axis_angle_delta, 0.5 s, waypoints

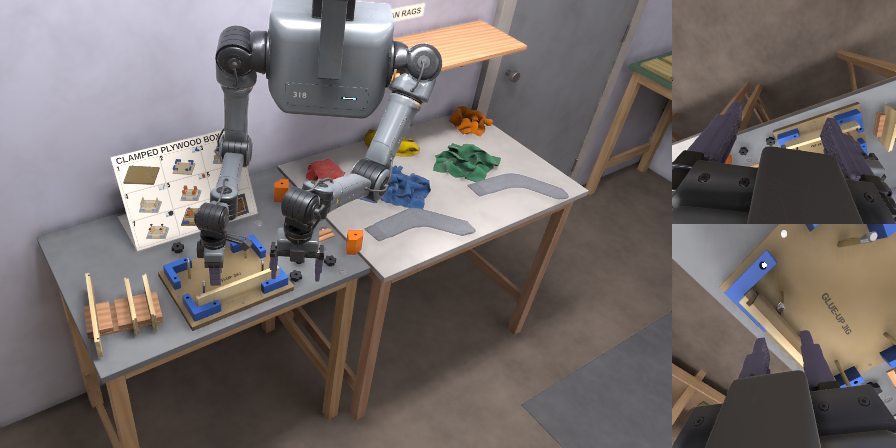R 366 -275 128, 0 1 -100, -100 -8 0, 38. L 532 -54 318, 1 0 -100, 0 -100 0, 94. Base. Camera 1651 -55 1420, -76 6 -64, 0 100 8

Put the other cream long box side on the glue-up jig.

right position: 6.8 -13.3 0.1; rotation: -0.01 0.00 -1.00 32.9
left position: 0.0 0.0 0.0
base: 0.0 0.0 0.0
